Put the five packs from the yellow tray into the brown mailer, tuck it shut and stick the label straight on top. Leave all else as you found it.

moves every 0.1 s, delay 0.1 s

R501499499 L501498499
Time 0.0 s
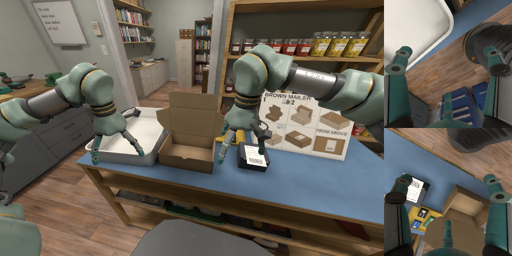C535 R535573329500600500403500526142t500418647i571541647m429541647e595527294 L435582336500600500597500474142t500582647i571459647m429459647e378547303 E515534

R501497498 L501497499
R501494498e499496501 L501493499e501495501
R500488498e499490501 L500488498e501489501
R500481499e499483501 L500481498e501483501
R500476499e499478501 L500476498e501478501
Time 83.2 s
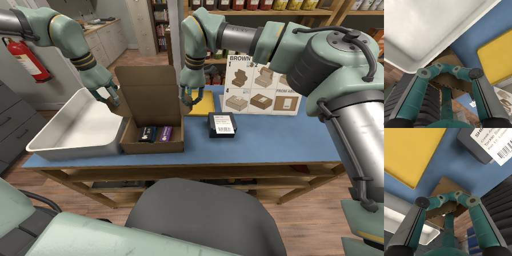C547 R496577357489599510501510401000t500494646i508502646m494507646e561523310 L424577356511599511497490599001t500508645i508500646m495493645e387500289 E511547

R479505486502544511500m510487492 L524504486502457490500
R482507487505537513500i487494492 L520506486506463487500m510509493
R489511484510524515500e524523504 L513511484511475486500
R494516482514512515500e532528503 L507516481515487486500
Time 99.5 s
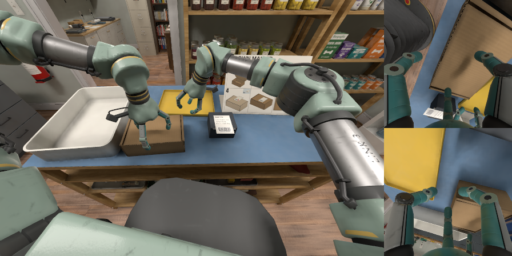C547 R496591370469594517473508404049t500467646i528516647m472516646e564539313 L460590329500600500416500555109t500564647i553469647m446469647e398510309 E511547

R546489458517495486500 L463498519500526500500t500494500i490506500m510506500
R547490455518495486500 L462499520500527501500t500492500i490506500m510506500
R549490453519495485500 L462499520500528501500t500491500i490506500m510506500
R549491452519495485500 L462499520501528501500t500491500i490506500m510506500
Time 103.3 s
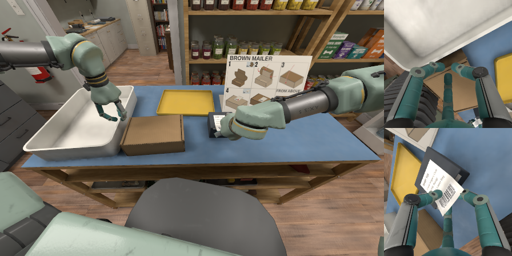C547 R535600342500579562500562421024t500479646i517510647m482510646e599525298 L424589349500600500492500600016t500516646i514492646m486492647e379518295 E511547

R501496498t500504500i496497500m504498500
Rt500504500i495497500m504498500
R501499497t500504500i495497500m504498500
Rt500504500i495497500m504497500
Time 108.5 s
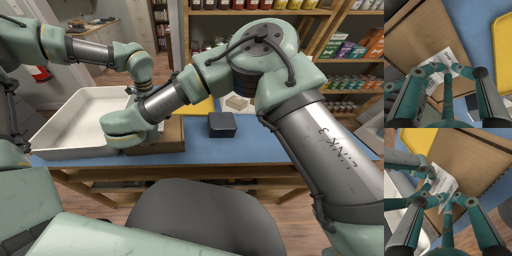C547 R460596334495579562507562422000t500491646i505503646m494503646e526520305 L459596351500600500492500600016t500516646i514492646m486492647e403514315 E511547

hold
hold
hold
Lt500502502
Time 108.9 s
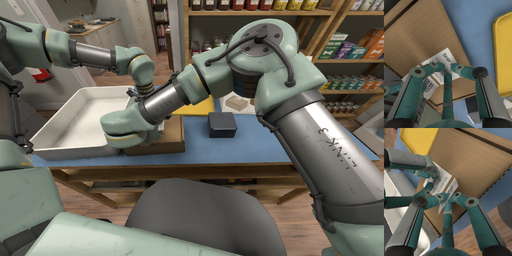C547 R460597334495579562507562422000t500491646i505503646m494503646e527520305 L459598352500600501491499600015t500515646i514492646m487492646e403516316 E511547

Rt500507497i490494494m509495495 Li500499501
Rt500502499i496498498m503498498 L500505498m499500501
Rt500499500i501500500m499500500 Lt500503502
Rt500498500i502501500m498501500 Lt500504502
Rt500497500i503502500m497502500
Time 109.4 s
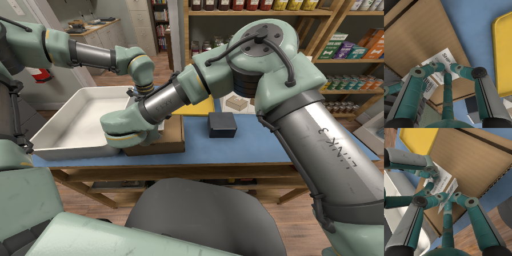C547 R460596334495579562507562422000t500490646i506503646m493504646e527520305 L459598352500600501491499600014t500514646i514492646m487492646e403516316 E511547

Rt500496500i504502500m497502500 L500505498
Rt500492500i512507500m491505500 Lt500505502
Ri514507500m491505500 Li501500501
Ri515507500 Lm498500501
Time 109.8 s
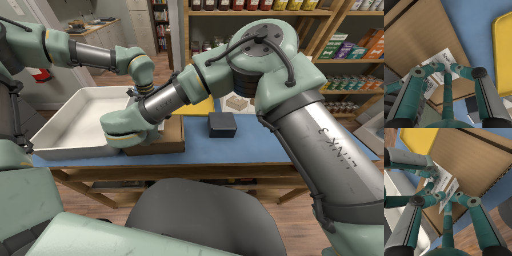C547 R460596334494579562507562422009t500485646i508506646m489506646e527520305 L459598352500600501491499600014t500514646i514492646m487492647e403516316 E511547

Ri514505501 L500505498499500501500t500506502
R502498498i511504501
R503497497i510502502m500500501
R503495495 L499505499
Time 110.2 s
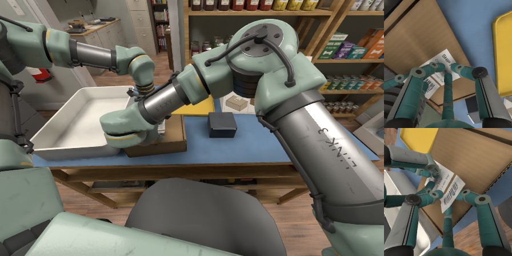C547 R460596334494578562507562422024t500481646i517512645m482510646e527520305 L459598352500600501492499600014t500515646i513492646m486493647e404515316 E511547

R504493492i508500502 Li502499501
R504492488i507500503 Lt500506502m499499500
R504491481i504499502e501497499 Li503500501
R504491476i500498500e500501500
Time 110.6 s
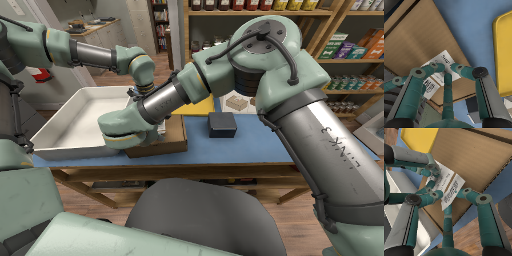C547 R460595332494578562507562422028t500480646i522513647m482510647e527519305 L459598352500600500492500600016t500515646i512491646m486491647e404515316 E511547

R502493481i495498499e500503501 Lt500506503
R501497491i494498499 Lt500505503i504501502m500501501
Ri495499499 Lt500500501i499503499m503502499
Lt500496498i494505496m507504496
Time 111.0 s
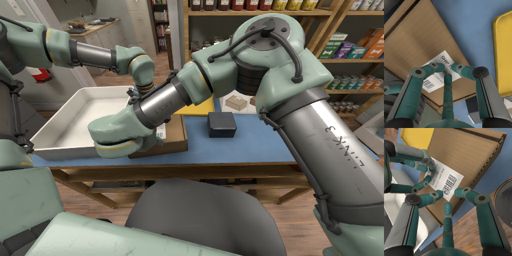C547 R461593326494578562507562422026t500480646i521511647m482510647e527518305 L459598352500600501492499600016t500516646i513492646m485492647e403515316 E511547

Lt500495498m507504496
Ri499500500 Lt500498499i497502498m504502498
Lt500504503i505497503m495497503
Lt500506503
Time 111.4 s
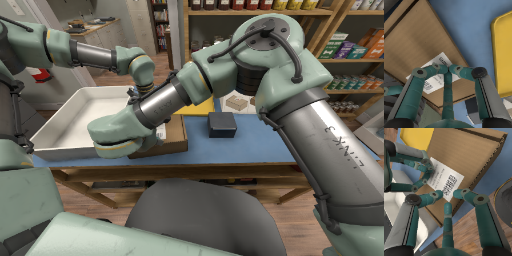C547 R461593326495579562507562422024t500480646i518510647m482510647e527518304 L459598352500600501492499600004t500511644i508496643m492495643e403516316 E511547

R500498497 Lt500507504m495497503
Lt500507504i503497502
Li503497502m497498502
Lt500507504i504497502
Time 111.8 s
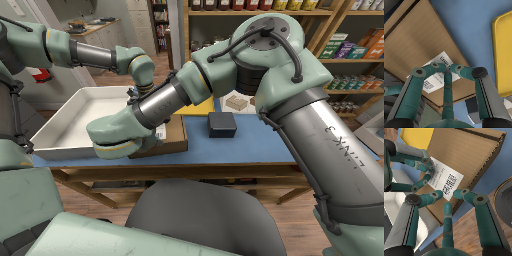C547 R461592326495578562507562422024t500480646i518510647m482510647e526518305 L459598352500600501492499600011t500514645i512494646m488493646e403515316 E511547

Lm497498501
Lt500508503m497498501
R505495493499500500500t500491501i507504500m493504500 L499499493m497498501
R513487482497500500500t500483501i514508500m486508500 L500488484t500509503i503497501
R526479477494500500500t500478500i519511500m481511500 L501482471
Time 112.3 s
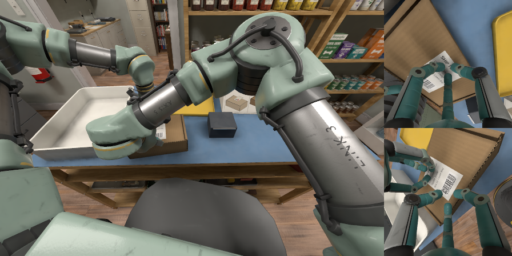C547 R462592324495579561507561421031t500476647i520512647m480512647e527518304 L459597351500600501492499600017t500517647i514492647m485491647e403515316 E511547

R539473479491500499500 L504483459t500501501i499500500m501500500
R550471486489500499500 L505494457t500496498
R554471490488500499500 L504505468t500494498m502501500e492504497
R554472492488500499500 L502512483i499501499
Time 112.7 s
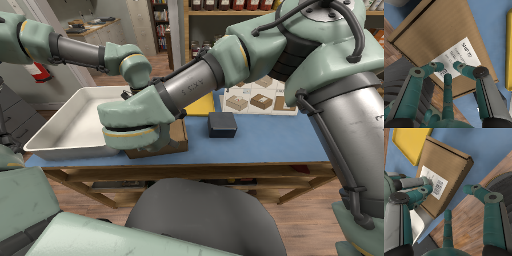C547 R475583318495585552507553415069t500457646i537521647m463521647e540512305 L460593338500600501492499600020t500519648i515491647m485491647e400511311 E511547

R552472492487500498500 L501516493
R552472492487500498500 L500513497
R552472491487500498500
R553472491488501499500 L498491496
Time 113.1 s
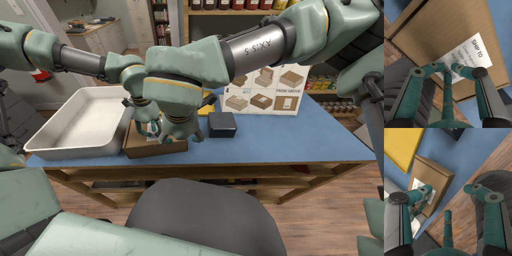C547 R494574314496592539508539408070t500457646i537522647m463521647e561507303 L460598336500600500492500600015t500515646i514492646m487492647e399514312 E511547

R553472491488501499500 L494470494
R543477493490500499500 L483455489
R525485494 L470454479e468487464
R509494496497500499500 L457463470e458498458
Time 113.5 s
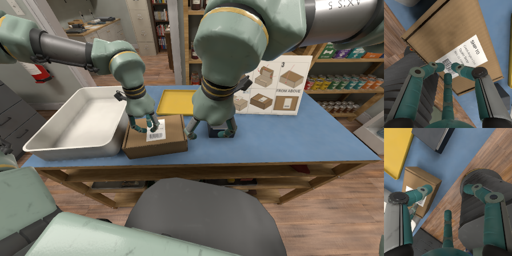C547 R511565311497597526508526404070t500457646i537522647m463521647e581505297 L456588333500600500492500600016t500516647i514492646m486492647e396510307 E511547

L450470467e455506454
R499500500 L448472467e456511451
L449473467
L450472467
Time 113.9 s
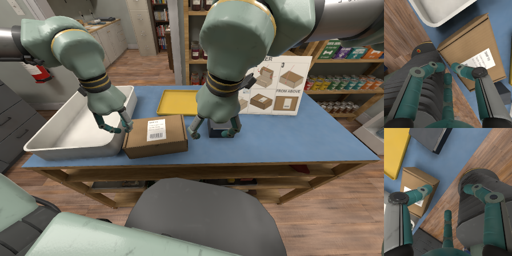C547 R512564311498597524508524403070t500457646i537522647m463521647e584505296 L439577322501600501492500600016t500516647i514492646m486492647e380511290 E511547

L450472466
L451473466
L452475467
L459479472
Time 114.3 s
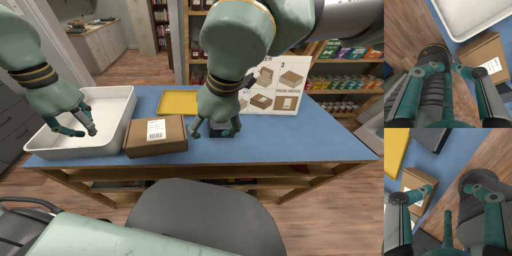C547 R512564312498597524508524403070t500457646i537522647m463521647e584505296 L421568311501600501492499600016t500516647i514492646m486492647e366521272 E511547

L475486483
L490493492e498506497
Le500500502
hold
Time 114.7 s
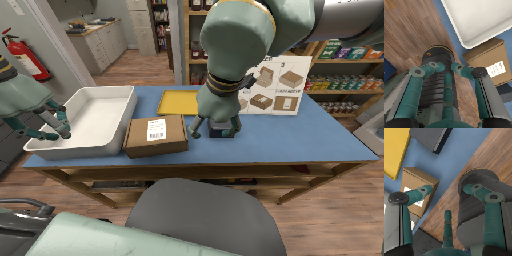C547 R512564312498597524508524403070t500457646i537522647m463521647e584505296 L413564306501600500492500600016t500516647i514492646m486492647e361530265 E511547

hold
hold
hold
hold
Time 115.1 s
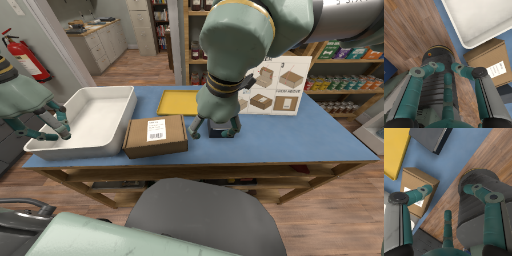C547 R512565312498597524508524403070t500457646i537522647m463521647e584505296 L413564305500600500492500600016t500516647i514492646m486492647e361530265 E511547

hold
hold
hold
hold
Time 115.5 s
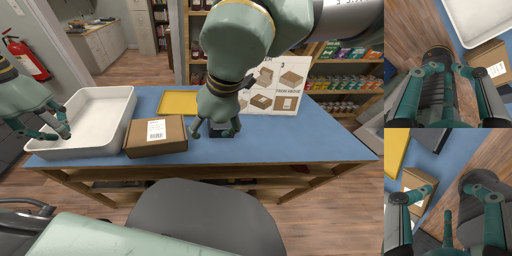C547 R512565312498597524508524403070t500457646i537522647m463521647e584505296 L413564305500600500492500600016t500516647i514492646m486492647e361530265 E511547

hold
hold
hold
hold
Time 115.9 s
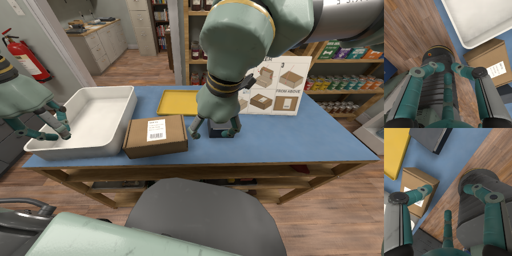C547 R512565312498597524508524403070t500457646i537522647m463521647e584505296 L413564305500600500492500600016t500516647i514492646m486492647e361530266 E511547

done
